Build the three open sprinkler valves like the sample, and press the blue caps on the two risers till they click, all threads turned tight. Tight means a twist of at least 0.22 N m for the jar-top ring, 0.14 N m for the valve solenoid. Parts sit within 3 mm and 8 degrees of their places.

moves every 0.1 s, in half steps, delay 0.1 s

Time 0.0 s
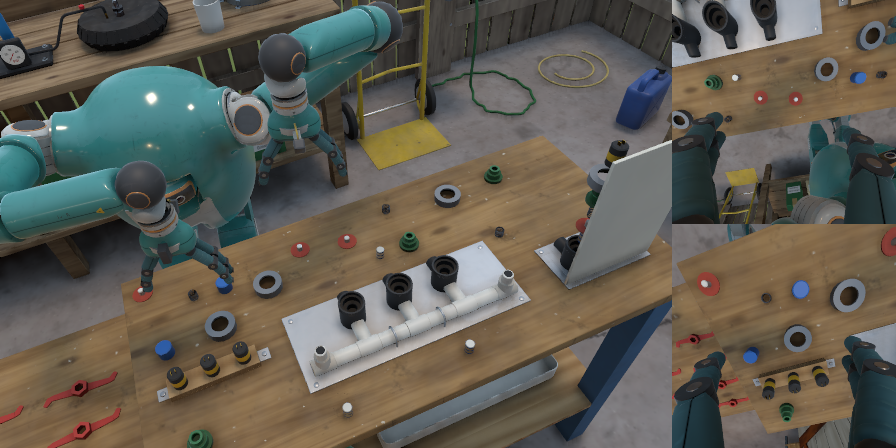C547 R416686390500600500599500513126t500425646i512574647m488574647e342639389 L471663431500600500401500487126t500575645i512426647m488426647e510625491

hold
R500492500e502510497 L500492500e509506492
R500474500498500499500e508516496 L500476503498500499500e520508480
R500456500e512510501 L500460503e519492481
R500448503497500500500e514498508 L500450503497500500500e506466495
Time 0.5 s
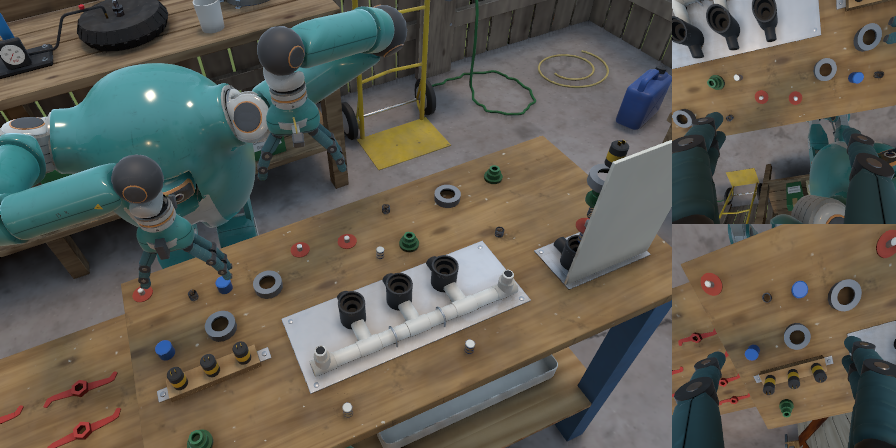C547 R416680390500600500599500513126t500425646i512574647m488574647e343641388 L471657431501600499401500487126t500575645i512426647m488426647e513625488

R499450502e513490512 L499448502e495444511
R500458500e512488514 L497456500e486432519
R500476497502500501500e508496516 L500474497503500500500e486434519
R500498497504500501500e507514510 L502494494504500501500e491458508
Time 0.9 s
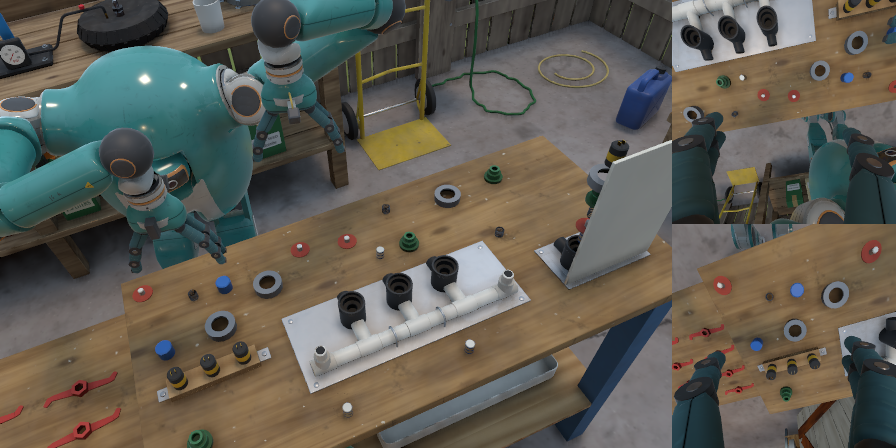C547 R416671390499600499599501514126t500425646i512574647m488574647e346639391 L471648432501600499401501487126t500575645i512426647m488426647e510611491

R501508498e505518504 L501504496
hold
hold
hold
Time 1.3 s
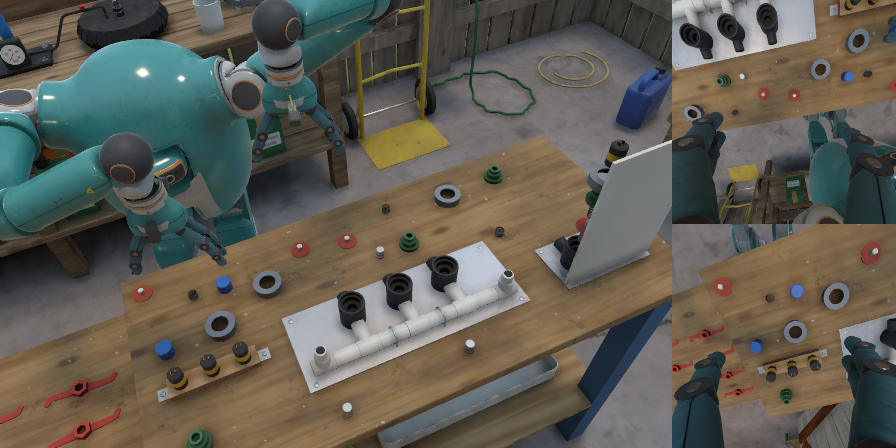C547 R416673390499600501599500513126t500425646i512574647m488574647e347641392 L471649431500600500401500487126t500575645i512426647m488426647e510609492

L500498500
B500502501
B500505502
B501509503
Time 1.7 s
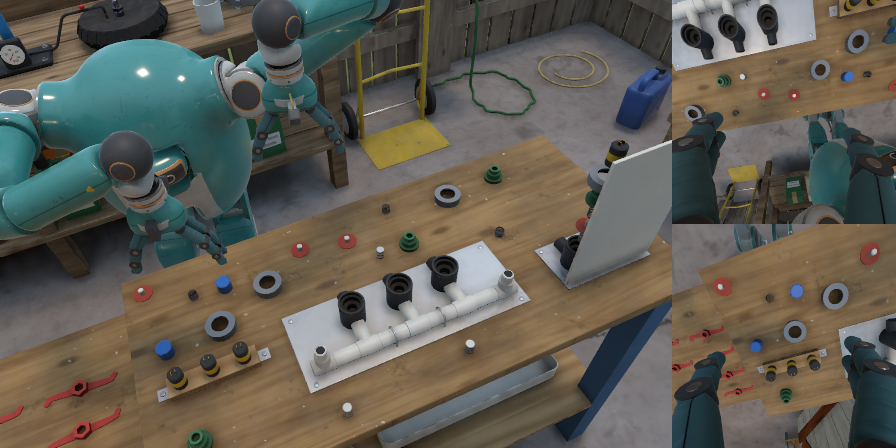C547 R417672390500600501599500514126t500425646i512574647m488574647e348641392 L472648431500600500401500486126t500575645i512426647m488426647e511609492

B501512505
B502516506
B502519508
B502523509
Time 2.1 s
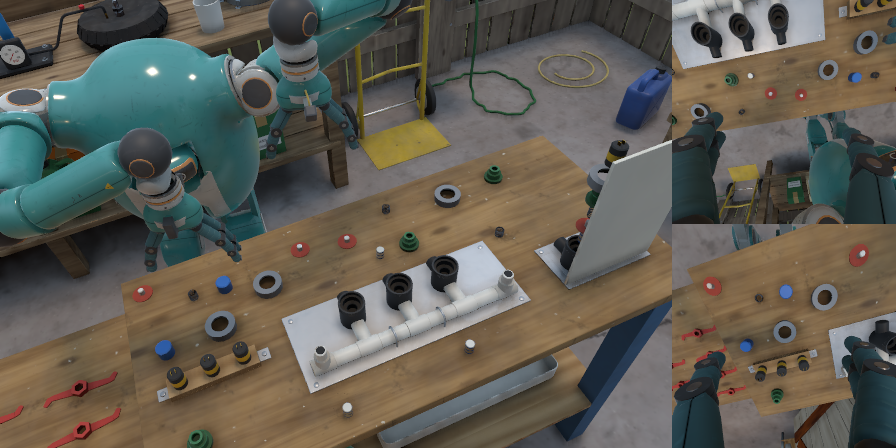C547 R425672391500600501599500516126t500425646i512574647m488574647e356641391 L480648433500600500401500485126t500575645i512426647m488426647e518609495

B502526510
B502528511
B503530512
B503533513
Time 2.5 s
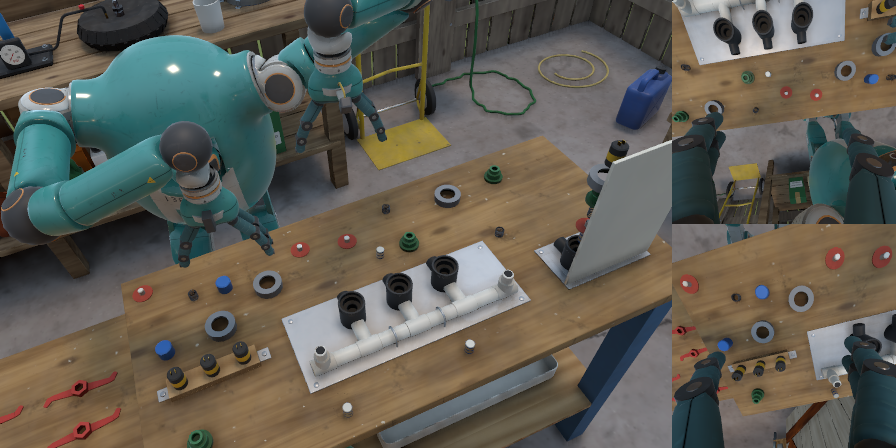C547 R441672394499600501598500519126t500425646i512574647m488574647e372641391 L494648437500600500402500481126t500575645i512426647m488426647e530609500

B503535514
B503536515
B503537515
B503538515
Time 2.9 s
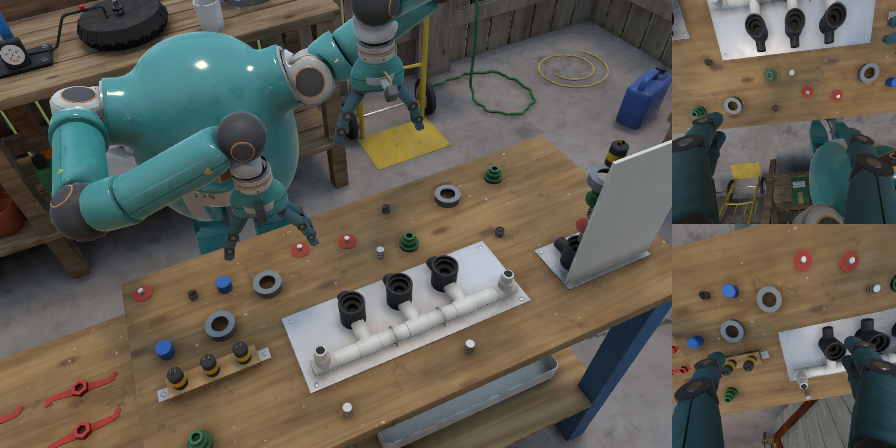C547 R461672398499600501597500523126t500425646i512574647m488574647e392641392 L512648443500600500403500477126t500575645i512426647m488426647e545609508

B503539515
B503539515
B503538515
B503537515
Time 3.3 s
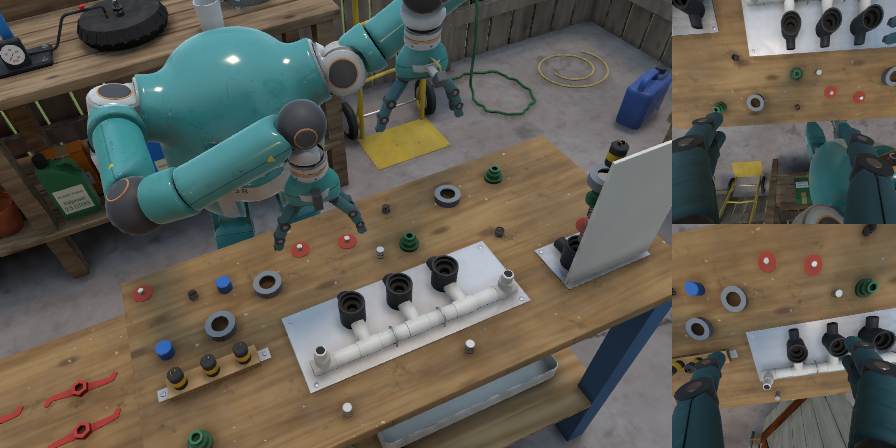C547 R483672403499600500596501528126t500425646i512574647m488574647e414641394 L532648451500600500404500472126t500575645i512426647m488426647e561609516

B503536515
B503535514
B503533513
B503531512
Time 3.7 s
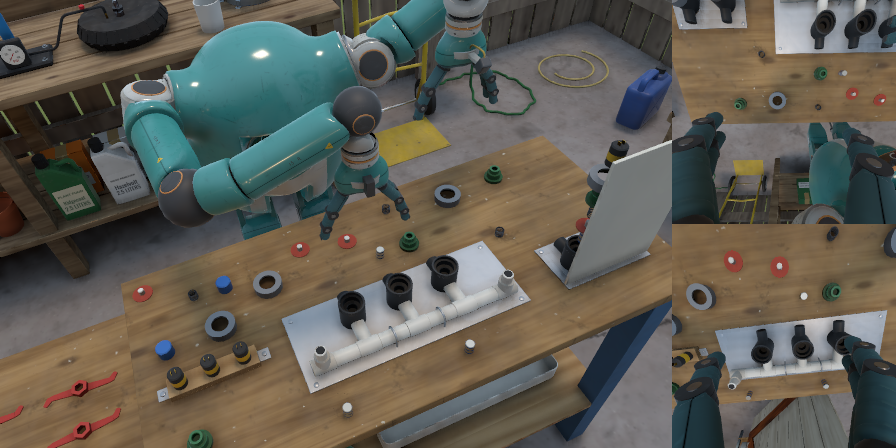C547 R502672408499600500595501532126t500425646i512574647m488574647e434641397 L549648458500600500405500468126t500575645i512426647m488426647e575609525

B503529511
B502526510
B502523509
B502520508
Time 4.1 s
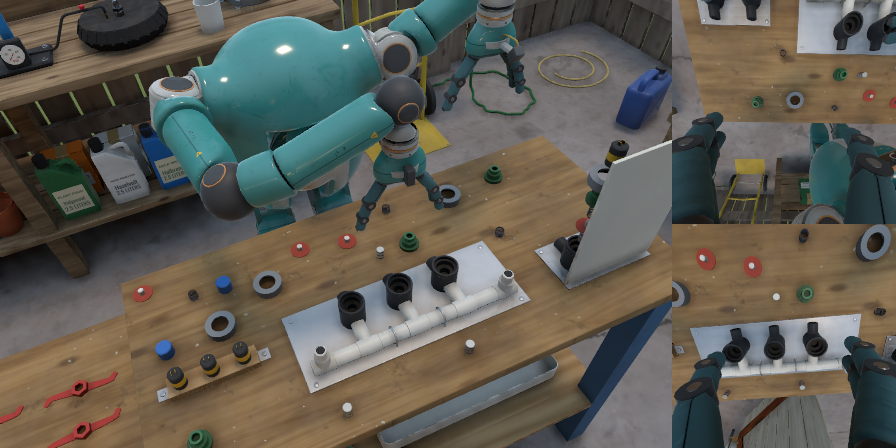C547 R516672413499600500594501535126t500425646i512574647m488574647e448641399 L561648464500600500406500465126t500575645i512426647m488426647e586609532

B501517507
B501513506
B501509504
B501505502
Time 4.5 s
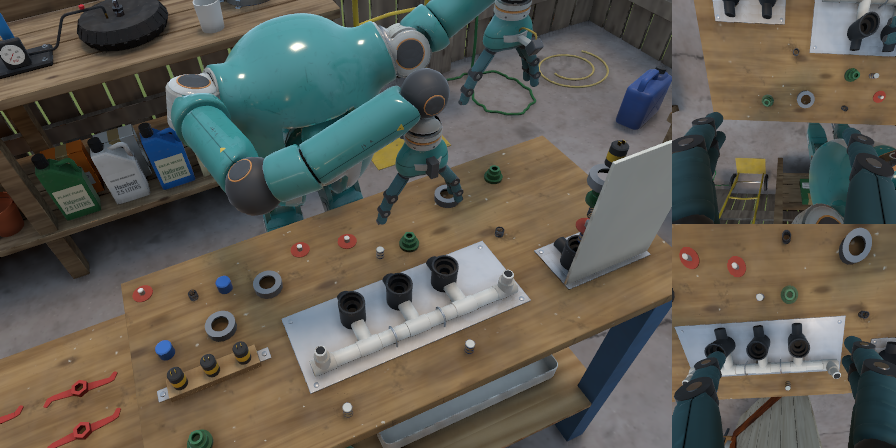C547 R524672416499600500593501536126t500425646i512574647m488574647e456641401 L568648468500600500407500464126t500575645i512426647m488426647e591609536

hold
hold
hold
hold
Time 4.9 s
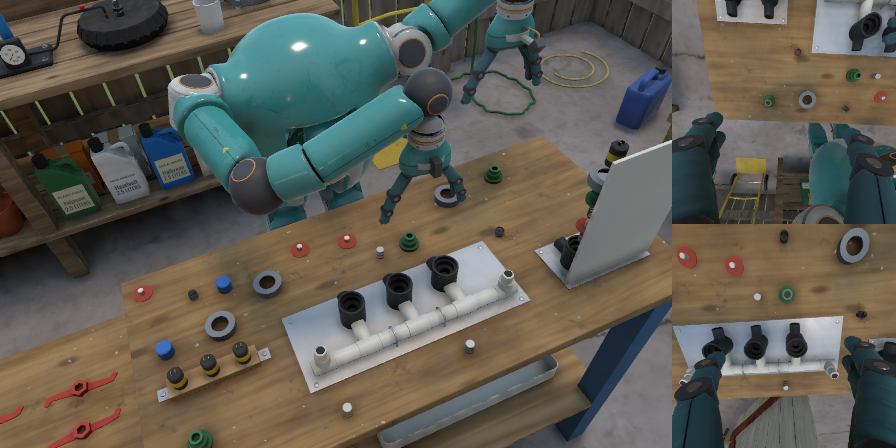C547 R524672415499600500593500536126t500425646i512574647m488574647e456641401 L568648468500600500407500464126t500575645i512426647m488426647e592609536

hold
E497501
E479507
E448516
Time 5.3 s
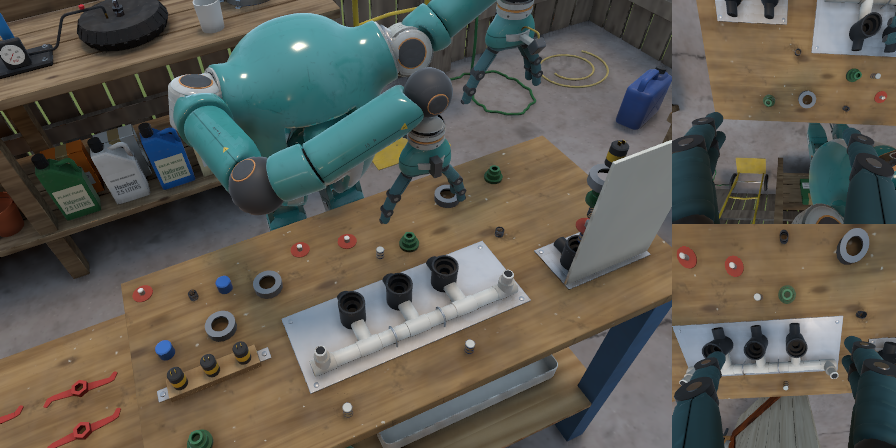C547 R524672415499600500593500536126t500425646i512574647m488574647e456641401 L568648468500600500407500464126t500575645i512426647m488426647e592609536

E416526
E395532
E393533
E411527
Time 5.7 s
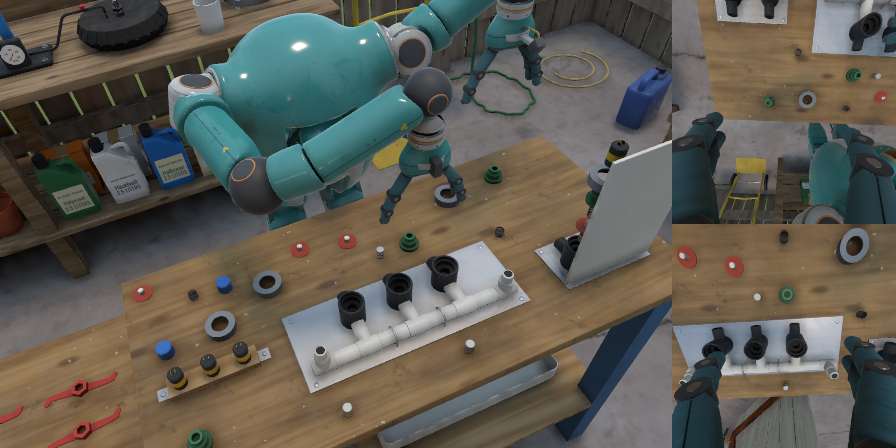C547 R524672415499600500593500536126t500425646i512574647m488574647e456641401 L568648468500600500407500464126t500575645i512426647m488426647e592609536

E443518
hold
hold
hold
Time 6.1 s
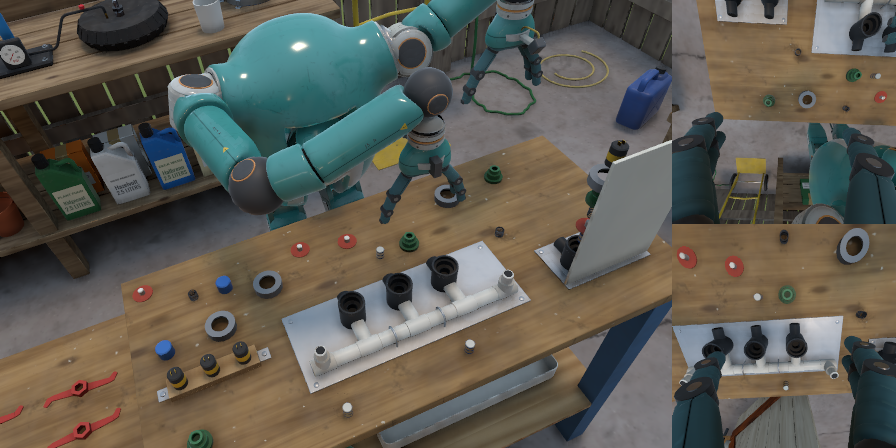C547 R524672415499600500593500536126t500425646i512574647m488574647e456641401 L568648468500600500407500464126t500575645i512426647m488426647e592609536

hold
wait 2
R484502498t500504500i500496500m500496500e482492491
R462502496t500512500i500488500m500488500e456482478
R425504493e420466467
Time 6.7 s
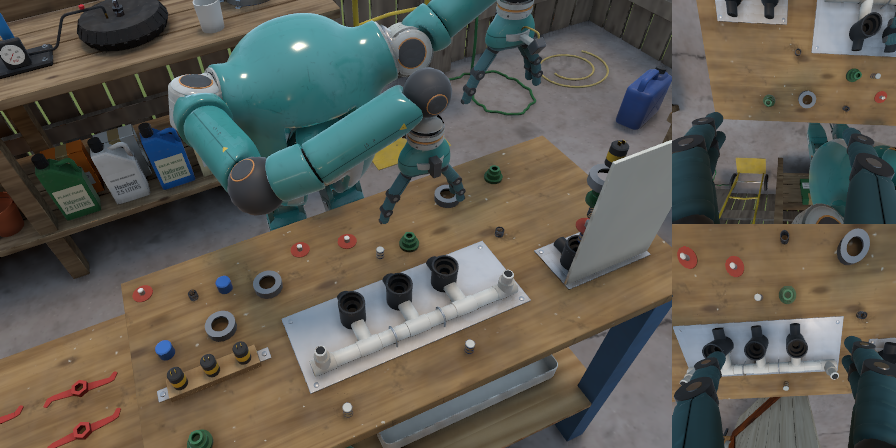C547 R522673415499600500593501536126t500427646i512571647m488571647e452639398 L568648468500600500407500464126t500575645i512426647m488426647e592610536

R397508492t500510499i500489499m500489499e385450464
R377508488t500507499i500490499m500490499e367456469
R367512488t500506500i500489500m500489500e366490475
R362512489t500506500i500488500m500488500e363506485
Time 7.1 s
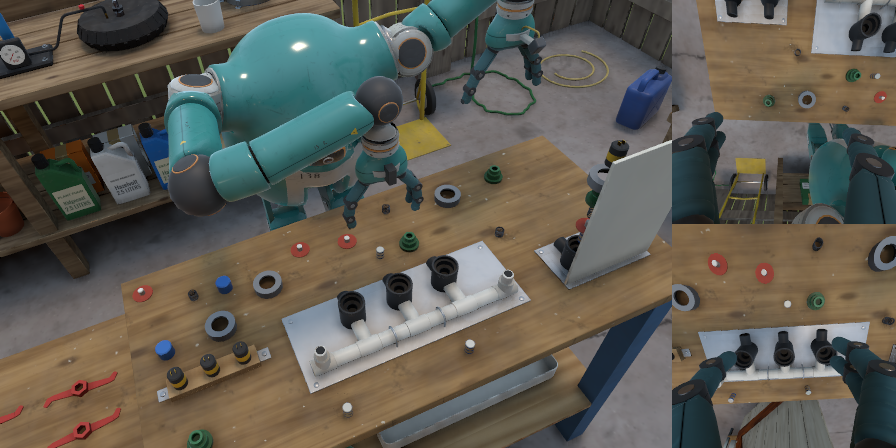C547 R499674413500600500593500536100t500440645i512557646m488557646e425632392 L568648468500600500407500464126t500575645i512426647m488426647e592610536

R363512487t500506500i500487500m500487500
R365510487t500507500i500488500m500488500
R365512487t500508500i500488500m500488500
R363512487499500502500t500509500i500488500m500488500
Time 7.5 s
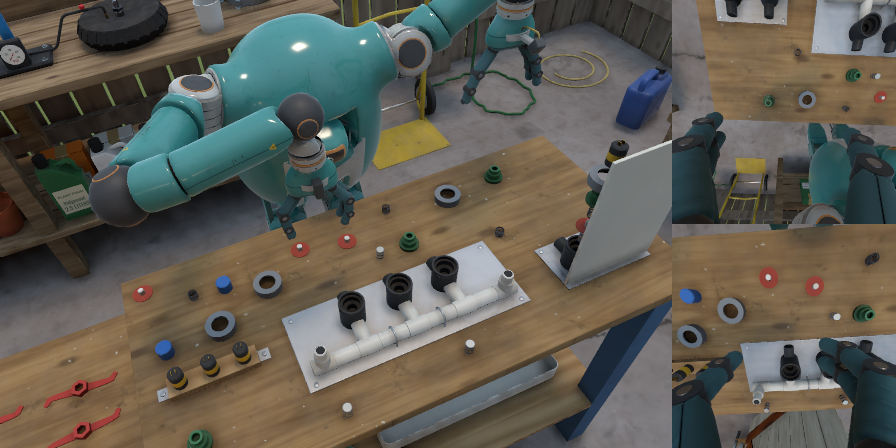C547 R469677411500600500593500536079t500447645i512543646m488543646e394634394 L568648468500600500407500464126t500575645i512426647m488426647e592610536

R365510487t500509500i500488500m500488500
R365510487t500509500i500488500m500488500e352480590
R365512487t500509500i500488500m500488500e356470615
R364512489t500512500i500489500m500489500
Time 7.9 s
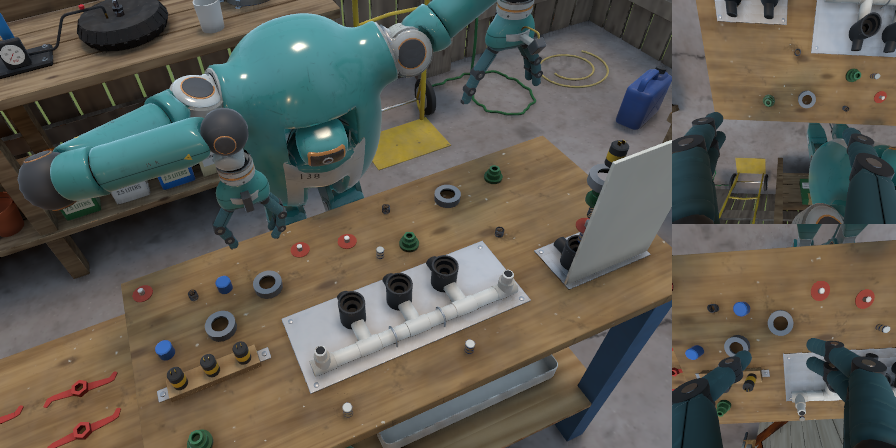C547 R439679408500600500593500536055t500458646i512529647m488529647e362631413 L568648468500600500407500464126t500575645i512426647m488426647e592610536

R365510487t500512500i500495500m500495500
R365512487t500512500i500496500m500496500
R369518488t500512500
R387528489t500503499i500496499m500496499
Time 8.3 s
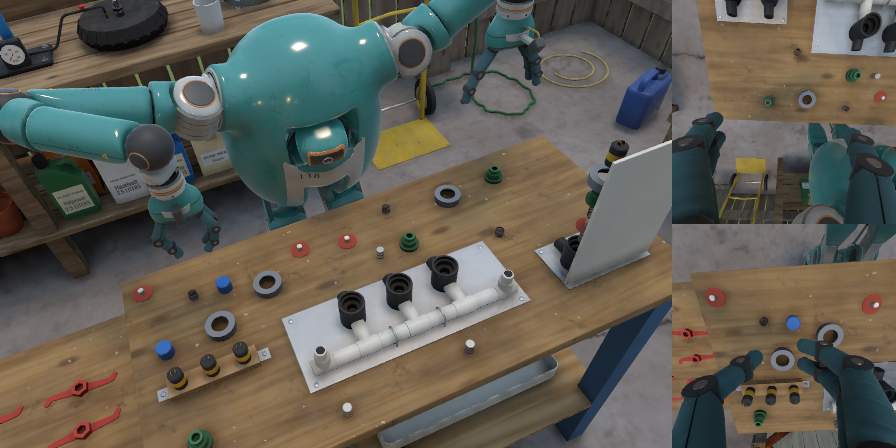C547 R410682406500600501593500536034t500471646i512522647m488522647e345617447 L568648468500600500407500464126t500575645i512426647m488426647e592609536

R411538491t500513496i500488497m500488497
R446540494t500502500i500499500m500499500e497492536
R474534497t500512497i500493498m500493498e497502510
R492520498t500499502i500506502m500506502
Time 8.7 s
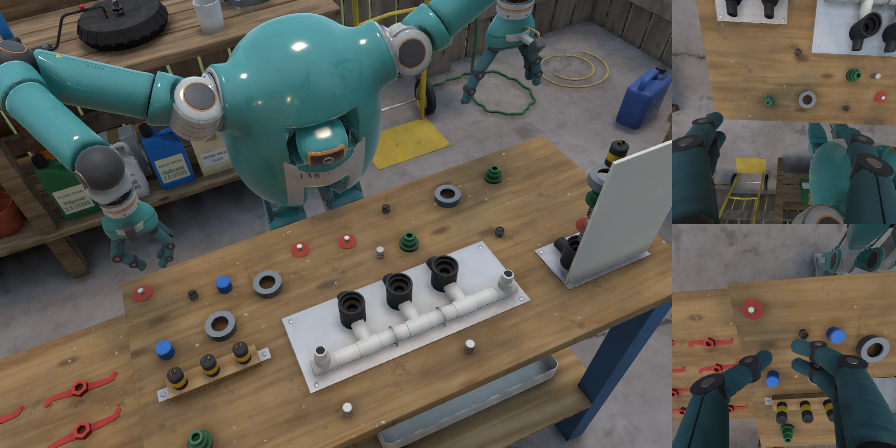C547 R394690404500600501593499536018t500480644i512515645m488515645e345613457 L568649468500600500407500464126t500575645i512426647m488426647e592610536

hold
R502500501
hold
Ri500501500m500501500 L500502500t500496500i500504500m500504500
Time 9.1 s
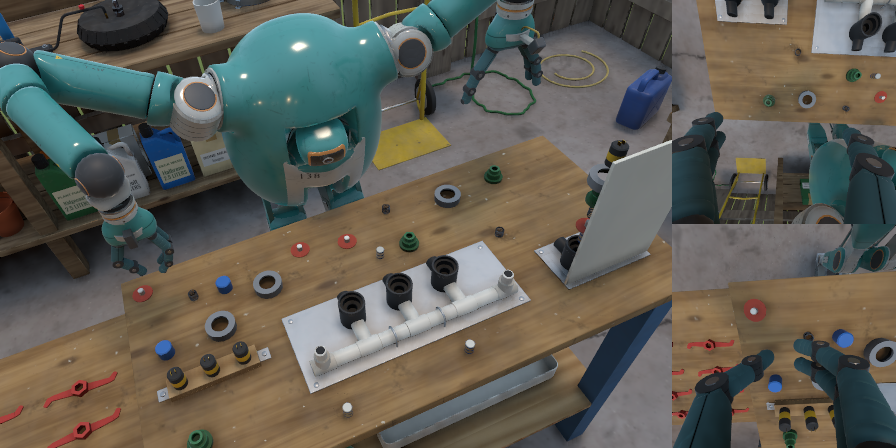C547 R393692404500600500593500536023t500480645i512520647m488520647e345613457 L568648468500600500407500464126t500575645i512426647m488426647e592609536

R500502492 L506514502t500488500i500512500m500512500
R498504485 L513530505t500488500i500512500m500512500
R484506490 L520552509500502500500t500490500i500511500m500511500e559606472
R471510499 L524568510t500493500i500511500m500511500e562638467
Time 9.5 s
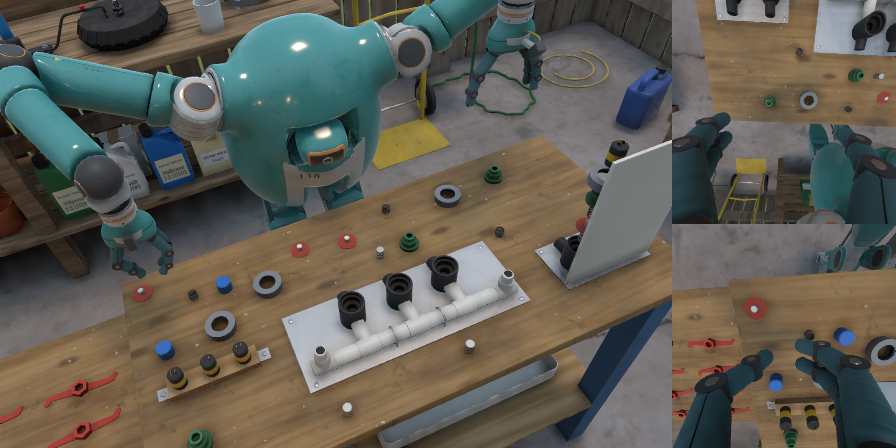C547 R393692402500600500593500536024t500480645i512520647m488520647e345613456 L570653469500600500407500464109t500564646i512437647m488437647e599622533

R458516510 L524580510t500494500i500511500m500511500e539622483
R443528522 L517590506500502500500t500494500i500511500m500511500e519600497
R437540527 L501588498t500494500i500511500m500511500e510568503
R453554521 L474576481500504500500t500493500i500511500m500511500e501506496
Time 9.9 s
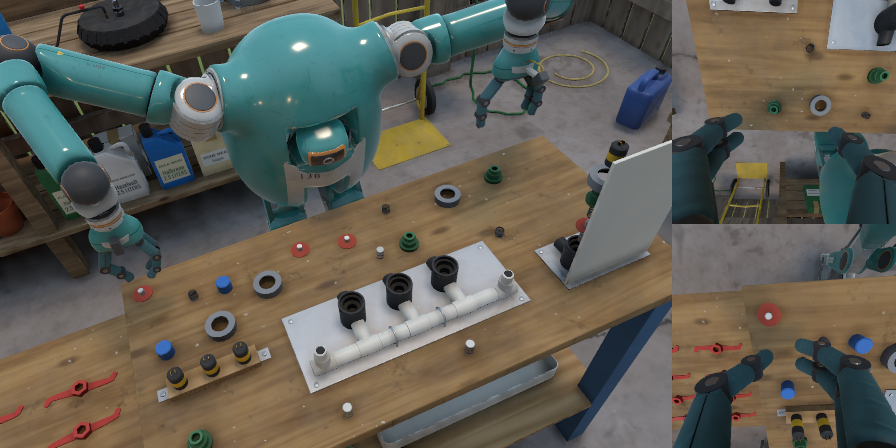C547 R382697405500600500593500536024t500479645i512520647m488520647e345611465 L574671470500600500406499466090t500557646i512449647m488449647e605645531

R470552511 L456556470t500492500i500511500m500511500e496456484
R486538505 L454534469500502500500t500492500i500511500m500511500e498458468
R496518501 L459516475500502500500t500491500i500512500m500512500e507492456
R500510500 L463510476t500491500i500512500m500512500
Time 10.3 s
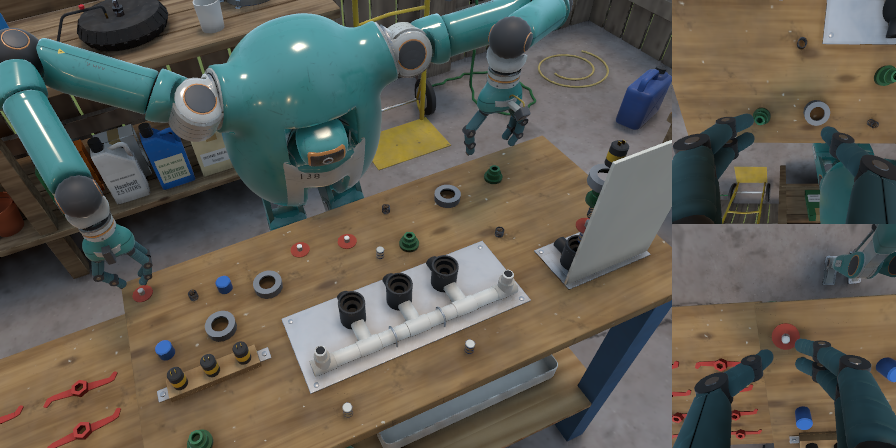C547 R377707408500600500593500536024t500479645i512520647m488520647e345610464 L565682465500600500405500468069t500548646i512462647m488462647e605639525

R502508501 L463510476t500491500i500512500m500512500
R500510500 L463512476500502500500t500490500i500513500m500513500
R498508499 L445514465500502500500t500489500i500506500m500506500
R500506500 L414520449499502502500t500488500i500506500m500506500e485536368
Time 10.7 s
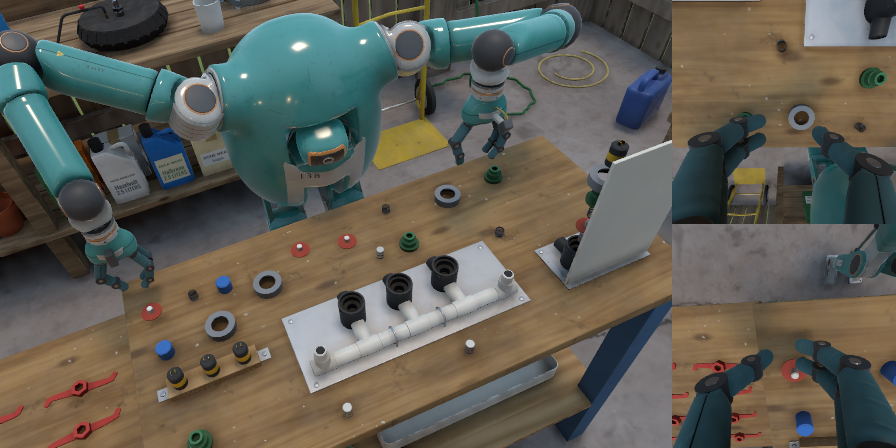C547 R377708408500600500593500536024t500479645i512520647m488520647e345611463 L557684459501600500405501469044t500537646i512476647m488476647e606649507

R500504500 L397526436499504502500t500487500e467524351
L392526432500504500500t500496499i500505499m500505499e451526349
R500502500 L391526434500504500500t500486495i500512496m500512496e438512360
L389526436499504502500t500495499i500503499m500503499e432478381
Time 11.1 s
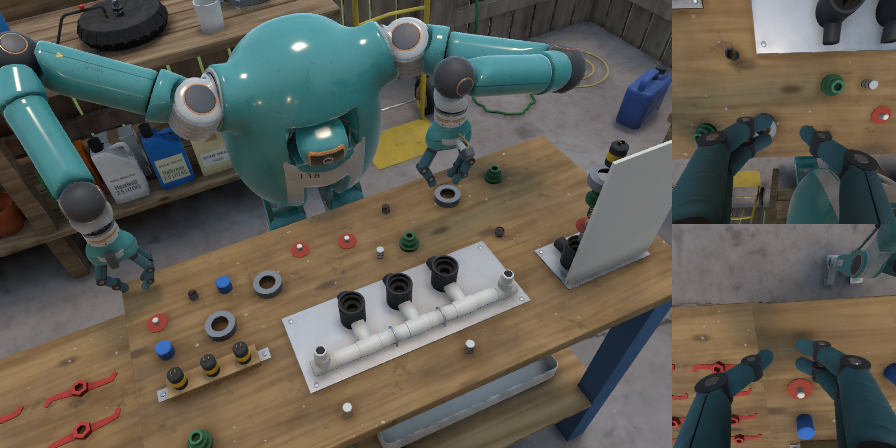C547 R377709408500600500593500536024t500479645i512520647m488520647e345611462 L534690445501600500404501472028t500526646i512481647m488481647e596653474

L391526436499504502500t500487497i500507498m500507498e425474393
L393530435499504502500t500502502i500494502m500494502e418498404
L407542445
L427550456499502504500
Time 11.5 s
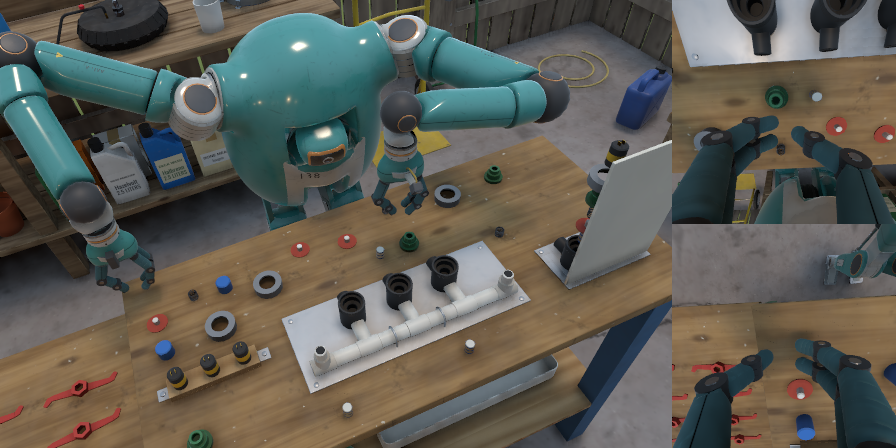C547 R377709408500600500593500536024t500479645i512520647m488520647e345611462 L511697431501600501403501475015t500517644i512485645m488485645e578652453

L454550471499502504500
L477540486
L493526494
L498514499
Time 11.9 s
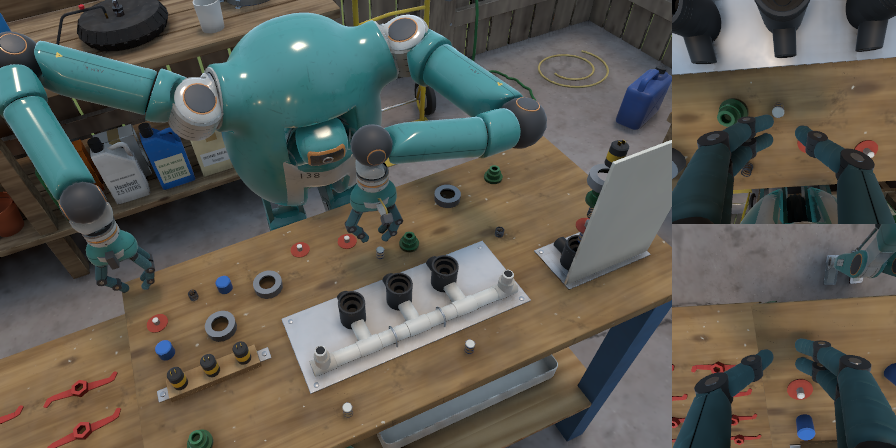C547 R377709408500600500593500536024t500479645i512520647m488520647e345611462 L502706426500600500403500476024t500521645i512480647m488480647e573658449

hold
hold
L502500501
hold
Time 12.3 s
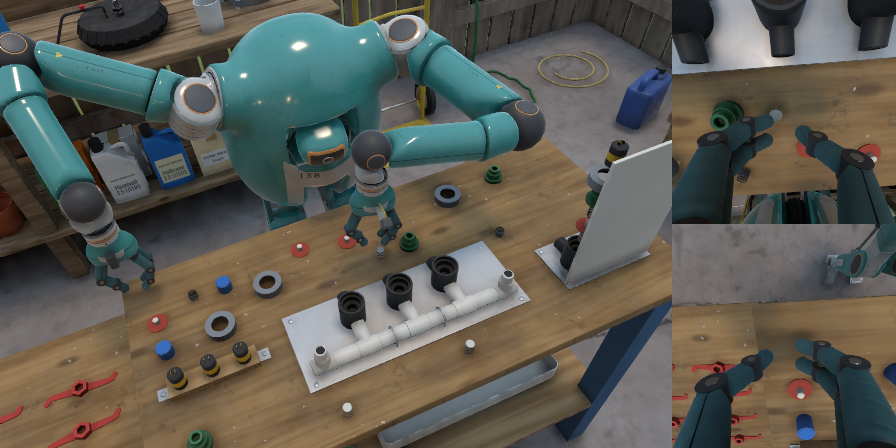C547 R377709408500600500593500536024t500479645i512520647m488520647e345611462 L502707426500600500403500476024t500521645i512480647m488480647e573658449

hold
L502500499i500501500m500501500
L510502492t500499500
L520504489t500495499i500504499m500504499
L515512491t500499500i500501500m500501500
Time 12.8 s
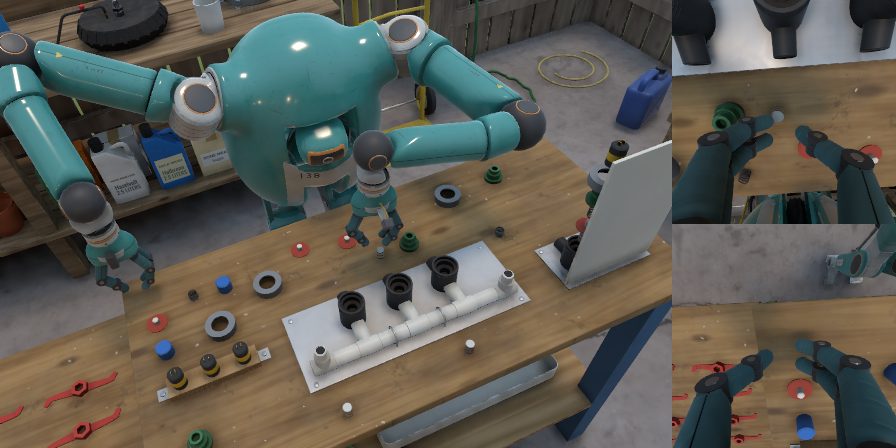C547 R377709408500600500593500536024t500479645i512520647m488520647e345611462 L504708425500600500403500476023t500521645i512481647m488481647e575658450

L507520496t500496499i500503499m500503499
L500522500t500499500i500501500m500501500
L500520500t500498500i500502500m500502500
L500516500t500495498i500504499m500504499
